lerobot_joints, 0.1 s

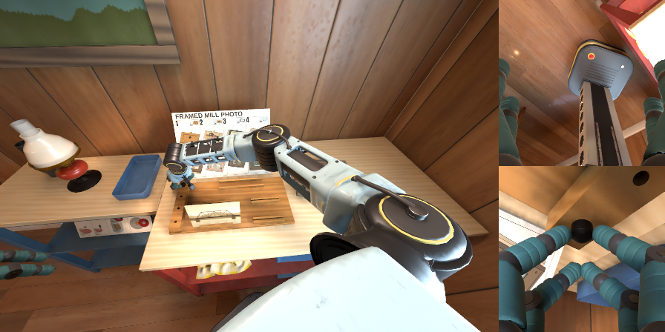R joints 79 16 -100 61 69 -55 -44, 647 -73 63, 42 6 -91, -16 99 0, 16, tips 19 -16 131, 19 16 131, -19 6 131, -19 -7 131. L joints 105 73 -91 122 -79 99 -22, 392 280 267, 0 0 -100, 32 -95 0, 112, tips 19 66 131, 19 -66 131, -19 -66 131, -19 66 131. Torso joints 758. Base. Head -36 46. Camera 117 -46 619, 55 -41 -72, -59 -81 0
{"right_j1.pos": 79.4, "right_j2.pos": 15.6, "right_j3.pos": -100.5, "right_j4.pos": 61.5, "right_j5.pos": 68.5, "right_j6.pos": -54.9, "right_j7.pos": -43.6, "right_grip.pos": 14, "right_thumb_x.pos": 18.5, "right_thumb_y.pos": -15.9, "right_thumb_z.pos": 130.9, "right_index_x.pos": 18.6, "right_index_y.pos": 16.3, "right_index_z.pos": 130.7, "right_middle_x.pos": -18.6, "right_middle_y.pos": 5.7, "right_middle_z.pos": 131.4, "right_ring_x.pos": -18.6, "right_ring_y.pos": -7.2, "right_ring_z.pos": 131.3, "left_j1.pos": 105.2, "left_j2.pos": 72.6, "left_j3.pos": -90.8, "left_j4.pos": 121.6, "left_j5.pos": -79.0, "left_j6.pos": 99.1, "left_j7.pos": -21.7, "left_grip.pos": 100, "left_thumb_x.pos": 18.6, "left_thumb_y.pos": 66.1, "left_thumb_z.pos": 131.0, "left_index_x.pos": 18.6, "left_index_y.pos": -66.1, "left_index_z.pos": 131.0, "left_middle_x.pos": -18.6, "left_middle_y.pos": -66.1, "left_middle_z.pos": 131.0, "left_ring_x.pos": -18.6, "left_ring_y.pos": 66.1, "left_ring_z.pos": 131.0, "t1.pos": 758.2, "forward.pos": 0.0, "left.pos": 0.0, "turn_left.pos": 0.0, "pan.pos": -36.3, "tilt.pos": 46.4}

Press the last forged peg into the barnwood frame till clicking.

{"right_j1.pos": 79.1, "right_j2.pos": 15.6, "right_j3.pos": -100.5, "right_j4.pos": 61.3, "right_j5.pos": 68.4, "right_j6.pos": -54.5, "right_j7.pos": -43.6, "right_grip.pos": 0, "right_thumb_x.pos": 18.5, "right_thumb_y.pos": -2.9, "right_thumb_z.pos": 125.9, "right_index_x.pos": 18.6, "right_index_y.pos": -2.7, "right_index_z.pos": 122.7, "right_middle_x.pos": -18.6, "right_middle_y.pos": -13.3, "right_middle_z.pos": 120.4, "right_ring_x.pos": -18.6, "right_ring_y.pos": 10.8, "right_ring_z.pos": 121.3, "left_j1.pos": 105.2, "left_j2.pos": 72.6, "left_j3.pos": -90.8, "left_j4.pos": 121.5, "left_j5.pos": -79.0, "left_j6.pos": 99.2, "left_j7.pos": -21.7, "left_grip.pos": 100, "left_thumb_x.pos": 18.6, "left_thumb_y.pos": 66.1, "left_thumb_z.pos": 131.0, "left_index_x.pos": 18.6, "left_index_y.pos": -66.1, "left_index_z.pos": 131.0, "left_middle_x.pos": -18.6, "left_middle_y.pos": -66.1, "left_middle_z.pos": 131.0, "left_ring_x.pos": -18.6, "left_ring_y.pos": 66.2, "left_ring_z.pos": 131.0, "t1.pos": 758.0, "forward.pos": 0.0, "left.pos": 0.0, "turn_left.pos": 0.0, "pan.pos": -36.3, "tilt.pos": 46.4}
